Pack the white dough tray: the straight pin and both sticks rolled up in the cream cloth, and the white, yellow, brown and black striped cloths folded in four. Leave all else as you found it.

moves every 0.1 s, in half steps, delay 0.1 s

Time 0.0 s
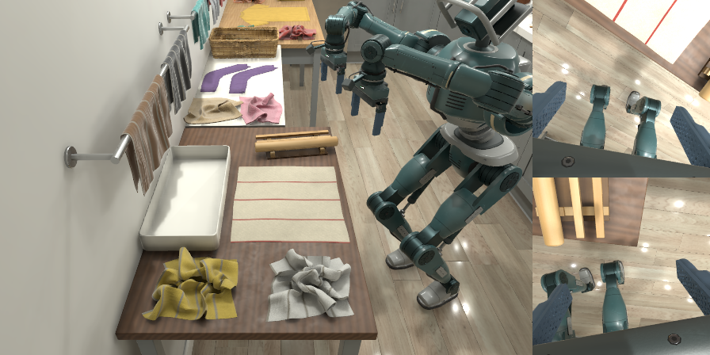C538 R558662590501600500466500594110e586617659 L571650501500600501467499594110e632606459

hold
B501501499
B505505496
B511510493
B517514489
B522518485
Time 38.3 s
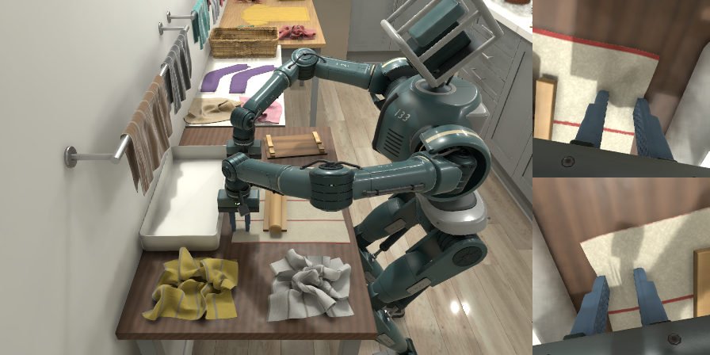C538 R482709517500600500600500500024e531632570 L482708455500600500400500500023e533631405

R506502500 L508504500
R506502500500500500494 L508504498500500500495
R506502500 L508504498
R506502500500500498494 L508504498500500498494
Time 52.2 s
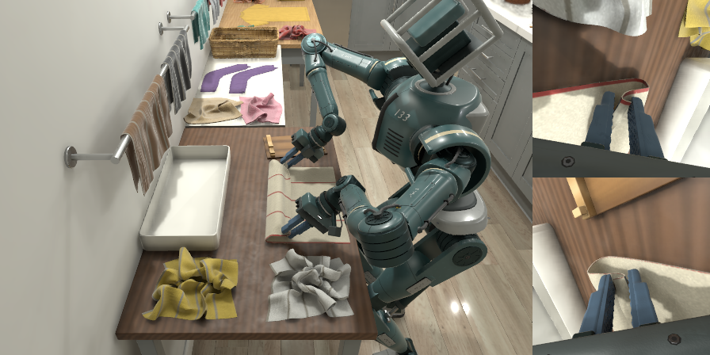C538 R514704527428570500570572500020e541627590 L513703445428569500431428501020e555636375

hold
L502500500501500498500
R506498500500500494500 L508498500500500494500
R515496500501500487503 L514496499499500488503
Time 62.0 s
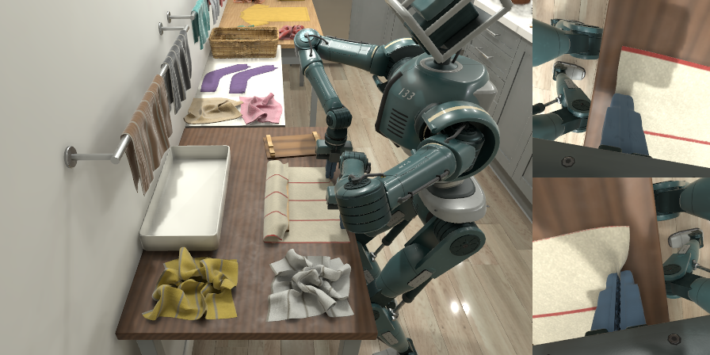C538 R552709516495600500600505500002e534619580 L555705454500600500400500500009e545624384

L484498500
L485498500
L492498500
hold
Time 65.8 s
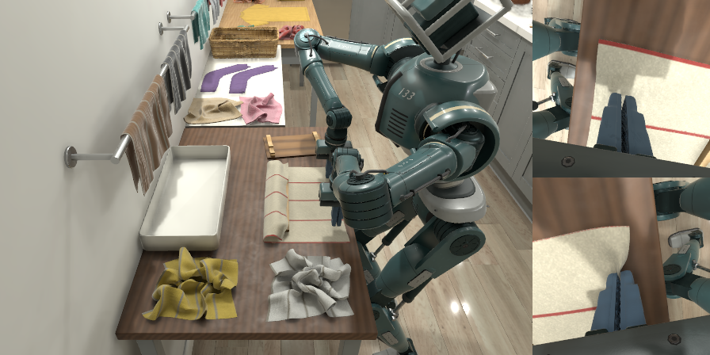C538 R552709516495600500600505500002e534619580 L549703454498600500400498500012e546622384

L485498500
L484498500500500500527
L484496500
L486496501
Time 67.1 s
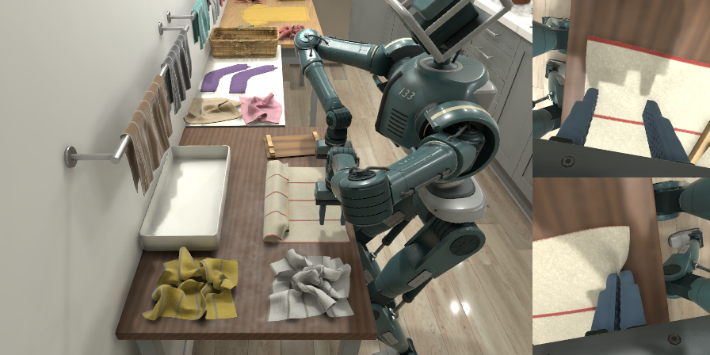C538 R552709516495600500600505500002e534619580 L548703455498600500400498500048e545621384

L510516499
L506520500
L504520499
L502516500
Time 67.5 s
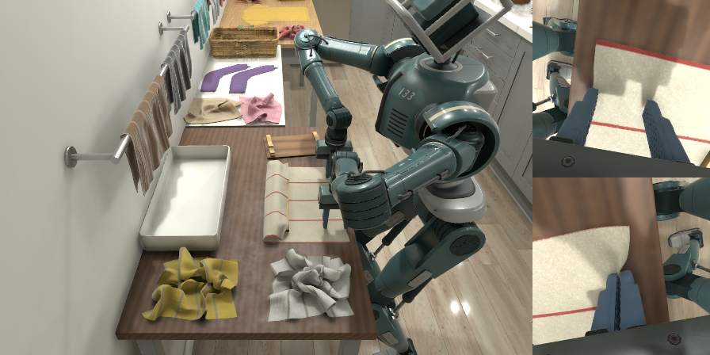C538 R552709516495600500600505500002e534619580 L549707454498600500400498500048e545624385

L500510500
hold
L500502500500500500495
L498502500
L496502501500500500490
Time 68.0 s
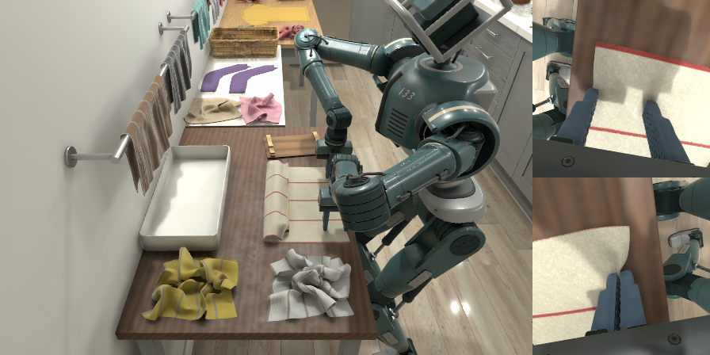C538 R552709516495600500600505500002e534619580 L549708454498600500400498500048e544624385

L494502500
L492502500500500500490
L492502500500500500490
L492502500500500502494
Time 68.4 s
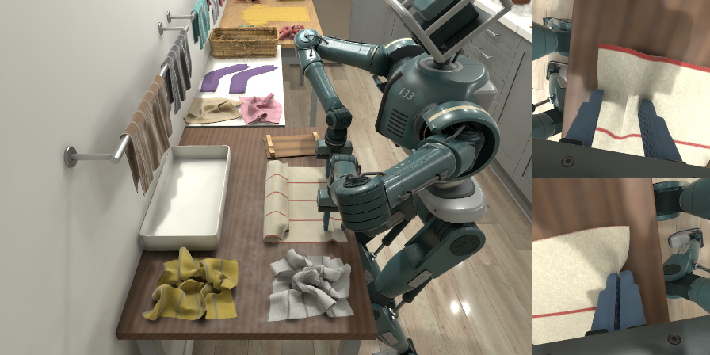C538 R552709516495600500600505500002e534619580 L548708455499600500400499500036e544624385

L494502500
L494502500
hold
hold
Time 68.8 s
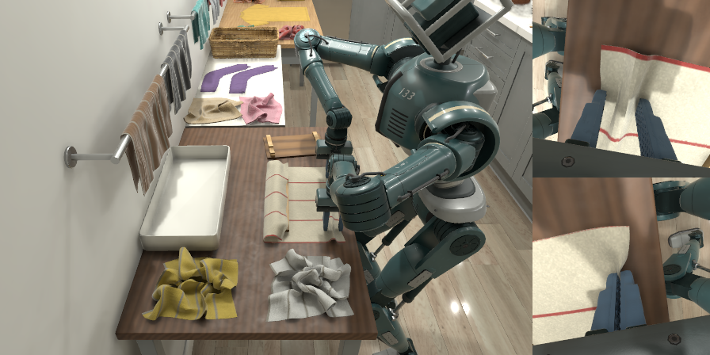C538 R552709516495600500600505500002e534619580 L547708455498600501400498500032e545624385

hold
L500502500498500500495
L502502500498500500490
L502502500
L504502499500500500495
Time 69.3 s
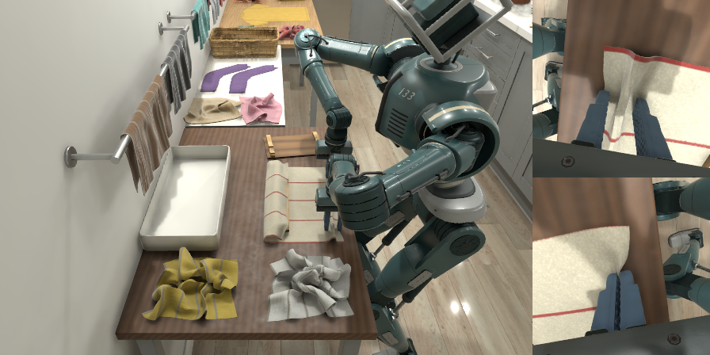C538 R552709516495600500600505500002e534619580 L548708455498600500400498500022e544624385

L504502499
L504502499500500500495
L504502499
L504502499500500500494
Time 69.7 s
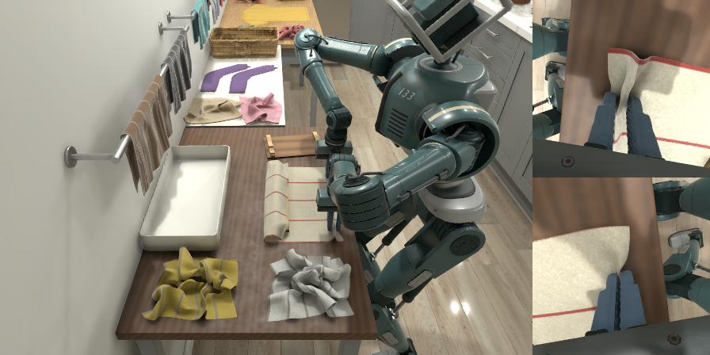C538 R552709516495600500600505500002e534619580 L548708454498600500400498500012e544624385

L506502500500500500494
L506500500
L506500500500500500495
hold
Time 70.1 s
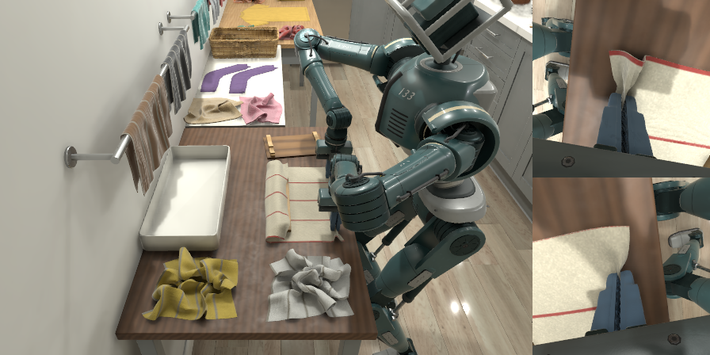C538 R552709516495600500600505500002e534619580 L549708455498600500400498500002e544625385

hold
hold
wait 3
R494486500 L496488501
R485470500500500498500 L492472500
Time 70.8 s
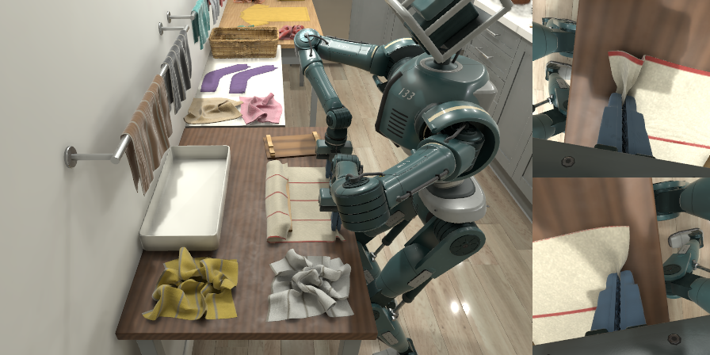C538 R551708516495600500600505500002e534618580 L549707455498600500400498500002e544624385

R475452500501500496500 L488454501
R468442498500500494500e516452515 L482442501
R467436498500500492500 L475438500501500496500
R465438501500500492500 L471438499500500492500
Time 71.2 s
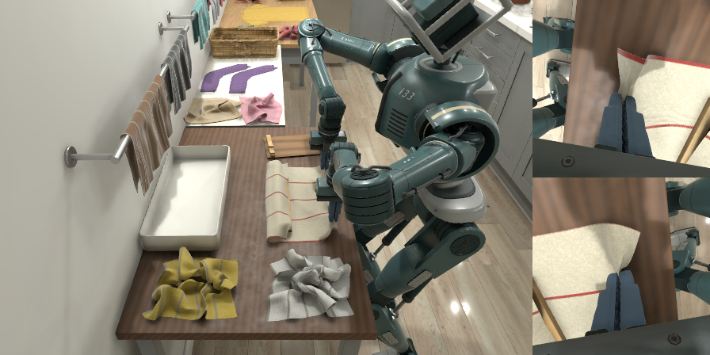C538 R545696515499600500600501500002e538609584 L546696455499600500400499500002e547618383

R461440502499500490500 L465440501499500490500e508462498
R459444500499500490500 L459444502499500490500
R454448499499500490500 L455448501499500490500
R449454501501500487500 L450454498499500488500
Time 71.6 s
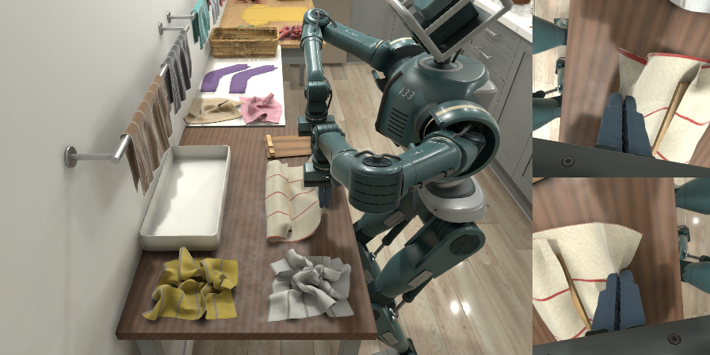C538 R536684515506600499600494500002e541604587 L537684455507600500400507500002e548611383

R445462502501500487500 L446462499501500487500
R438470501501500487500 L442470500500500485500
R434484500501500487500 L438484499499498486500
R432496501501500487500 L434496498499500488500
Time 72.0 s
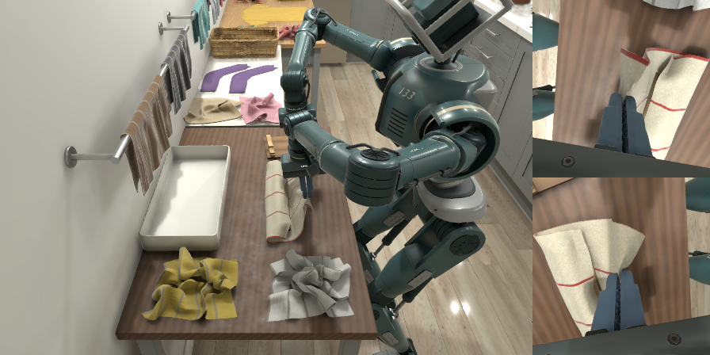C538 R524677515516599500599484500002e539605585 L525677455517599500401517500002e545610387

R430500501501500487500 L432500499499500490500
R430502501499500488500 L432500501499500490500
R430504501499500490500 L432504501499500488500
R432510501499500490500 L434510498499500488500e472512544
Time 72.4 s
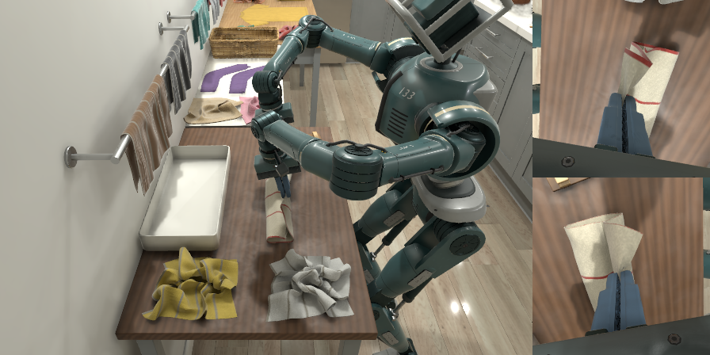C538 R509677515525597500597475500002e535609578 L510677455525597500403525500002e539613394

R436522500501500489500 L438524499499500490500e474518544
R440536501502500491500 L442534498500500492500e476524543
R447546501500500492500 L450546498500500492500
R453552502500500492500 L456552499500500492500
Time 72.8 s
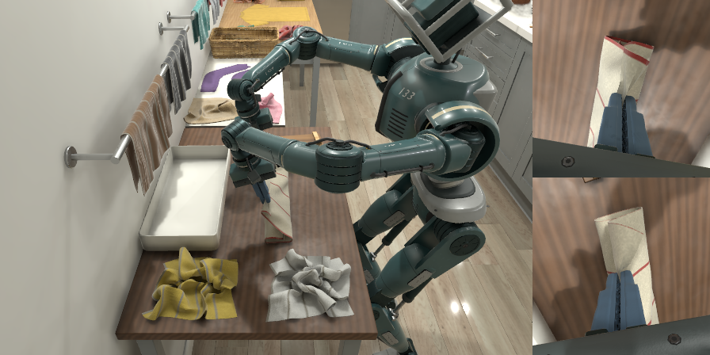C538 R496684515533594500594467500002e530617568 L498684455533594500406533500002e534618404

R461558502501500489500 L465558501499500490500
R469564502501500489500 L473562501499500490500
R484568500500500492500 L487566499500500492500
R498566500500500494500 L501564498498500492500
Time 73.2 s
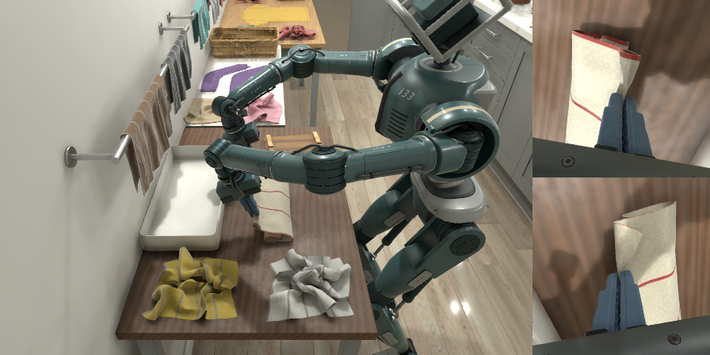C538 R489698515540592500592460500002e528628557 L492697455540592500408540500002e530628413

R508552500501500496500 L510552499
R509532502 L513532501500500498500
R506514500 L508514500
hold
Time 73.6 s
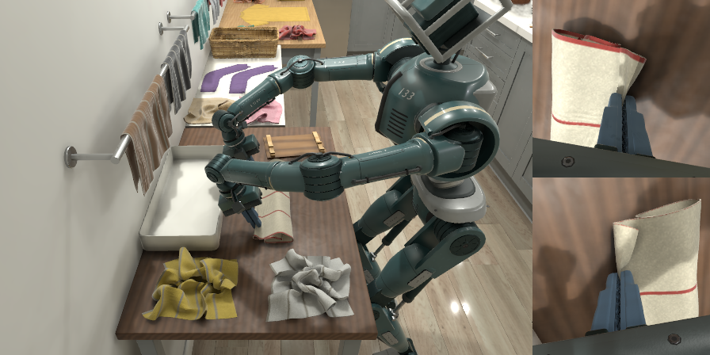C538 R491705515542591500591458500002e528633556 L494705455542591500409542500002e530632414

R500500500500500498500
L500500500
hold
R500500500500500502500 L500500498
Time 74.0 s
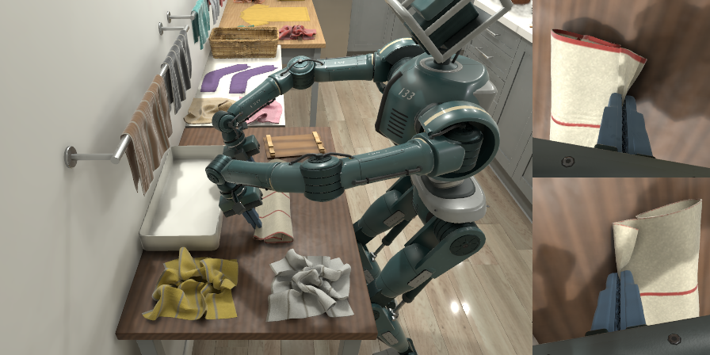C538 R491706515542591500591458500002e528633555 L494705455542591500409542500002e530632414

R496500501500500506500 L496500499500500506500
R494500501500500515500e499476519 L492502500500500515500
R492502500501500520500 L489502499502500522500
R490502501501500527500 L487502499501500527500
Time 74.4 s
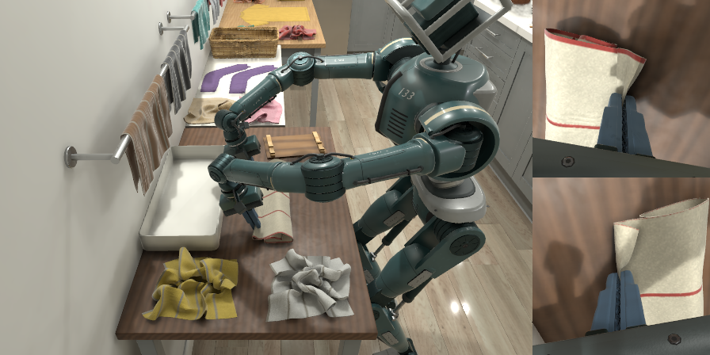C538 R490706515533594500594467500002e528629559 L493706455533594500406533500002e531630411

R490504501499500529500 L487502499501500529500
R490502501499500529500 L488504501499500529500
R489504499500500531500 L489506499500500531500
R491506498501500529500 L490506501501500529500
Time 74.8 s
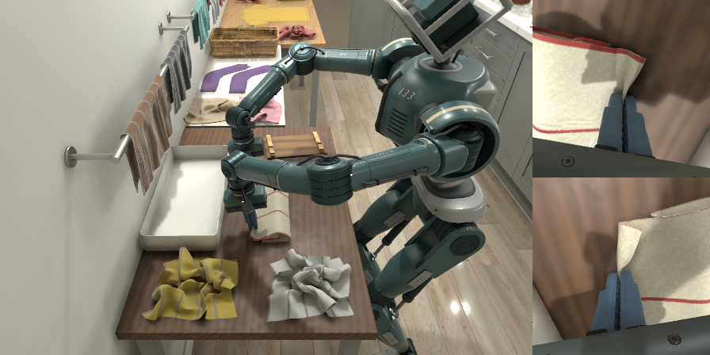C538 R488707515512599500599488500002e529624566 L490706455512599500401512500002e533627404

R494506500500500523500 L494504500502500522500e508484482
R496504499500500515514 L494504500500500515514
R492502500 L492502500500500508500
R486502501500500502500 L490502501
